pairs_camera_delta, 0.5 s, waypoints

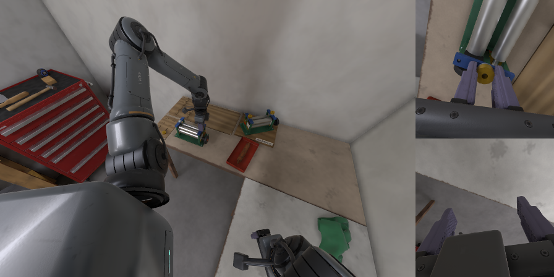R 154 335 386, 0 61 79, 15 78 -61, 94. L -38 -70 853, 0 61 79, 22 -77 60, 25. Base. Head 82 52. Camera 753, 0 -61 -79

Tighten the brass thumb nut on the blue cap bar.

R: position x=+0 y=+0 z=+0 | L: position x=+0 y=+0 z=+0 rotation rx=+0.0 ry=+35.7 rz=+46.0 grip=-25 | base forward=+0 left=+0 turn_left=+0.0 | head pan=-0.1 tilt=+0.0
